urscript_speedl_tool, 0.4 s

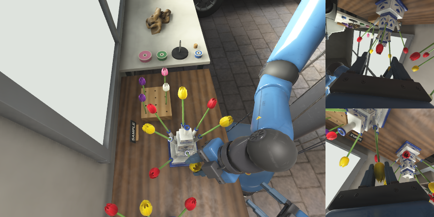R 59 495 82, -52 86 3, 55 36 -76, 29. L 272 624 9, -64 15 75, -76 4 -65, 67. Base. Camera 1618, -6 87 48, 100 7 0

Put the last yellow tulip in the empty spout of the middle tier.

speedl(in_tool([0.048, 0.008, 0.076, 0.03, 0.02, -0.04]), a=5) # right
rq_move(182) # right
speedl(in_tool([0.000, 0.000, 0.000, 0.00, 0.00, 0.00]), a=5) # left
rq_move(72) # left
set_base([0.000, 0.000, 0.000])
